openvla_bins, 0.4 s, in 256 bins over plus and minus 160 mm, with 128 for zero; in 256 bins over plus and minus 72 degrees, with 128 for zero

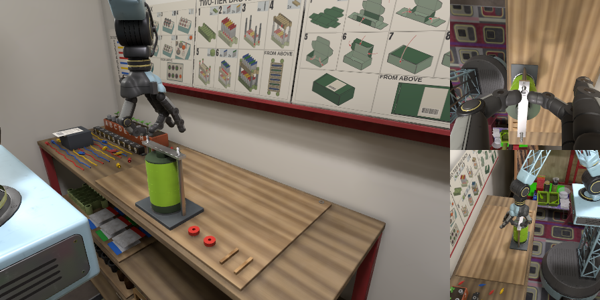R -223 -49 822, 2 93 38, 69 -28 67, 8, tips 0 -18 158, 30 106 172, 0 14 160, -30 99 174. Base. Camera 1275, -2 -93 -38

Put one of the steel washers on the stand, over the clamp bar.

128 130 128 128 128 128 0 128 128 128 128 128 128 128 128 128 128 128 128 128 128 128
